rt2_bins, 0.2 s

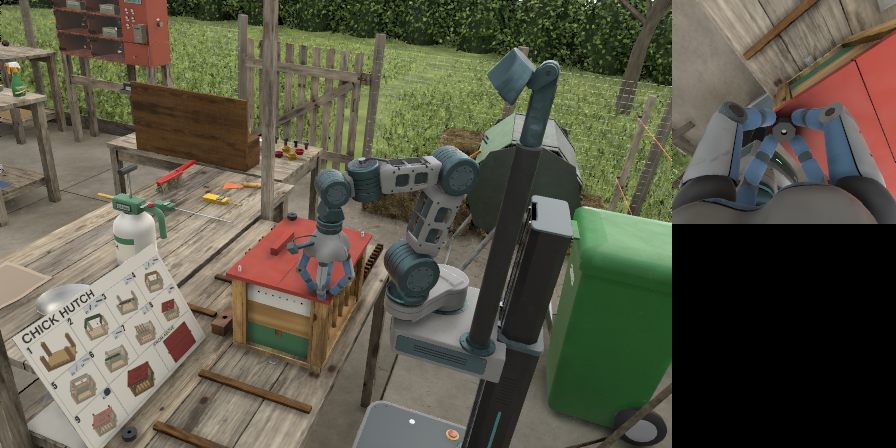R 323 274 259, 0 0 -100, 17 -98 0, 35, tips 0 -28 157, 27 0 157, 0 26 157, -26 0 157. Base. Camera 6 1245 950, 26 -85 -45, -94 -33 8

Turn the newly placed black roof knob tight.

0 128 128 128 128 128 128 180 128 128 128 128 128 128 128 128 128 127 128 129 128 128 128
